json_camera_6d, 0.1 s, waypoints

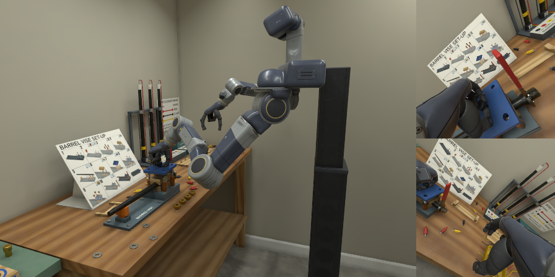R 19 -56 1414, 2 98 20, -93 -6 37, 69, tips 15 5 125, 24 89 126, 6 89 126, -10 40 66, -21 39 59. L -217 130 1225, -5 97 22, 93 12 -34, 4, tips 17 -32 107, 19 -57 109, 6 -45 63, -10 -43 56, -22 -42 51. Base. Camera 501, -2 -98 -20
{"right": {"position": [0.019, -0.056, 1.414], "rotation": [-0.372, 0.196, -0.907, -0.928, -0.060, 0.368], "gripper": 0.069, "thumb": [0.015, 0.005, 0.125], "index": [0.024, 0.089, 0.126], "middle": [0.006, 0.089, 0.126], "ring": [-0.010, 0.040, 0.066], "little": [-0.021, 0.039, 0.059]}, "left": {"position": [-0.217, 0.130, 1.225], "rotation": [0.360, -0.188, 0.914, 0.932, 0.122, -0.342], "gripper": 0.004, "thumb": [0.017, -0.032, 0.107], "index": [0.019, -0.057, 0.109], "middle": [0.006, -0.045, 0.063], "ring": [-0.010, -0.043, 0.056], "little": [-0.022, -0.042, 0.051]}, "base": [0.000, 0.000, 0.000]}

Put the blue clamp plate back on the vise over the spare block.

{"right": {"position": [0.020, -0.056, 1.413], "rotation": [-0.373, 0.206, -0.905, -0.928, -0.061, 0.369], "gripper": 0.069, "thumb": [0.015, 0.004, 0.125], "index": [0.024, 0.089, 0.126], "middle": [0.007, 0.089, 0.126], "ring": [-0.010, 0.040, 0.066], "little": [-0.021, 0.039, 0.059]}, "left": {"position": [-0.217, 0.131, 1.225], "rotation": [0.369, -0.187, 0.910, 0.928, 0.124, -0.351], "gripper": 0.000, "thumb": [0.016, -0.048, 0.095], "index": [0.024, -0.034, 0.090], "middle": [0.006, -0.045, 0.062], "ring": [-0.010, -0.043, 0.055], "little": [-0.021, -0.040, 0.053]}, "base": [0.000, 0.000, 0.000]}
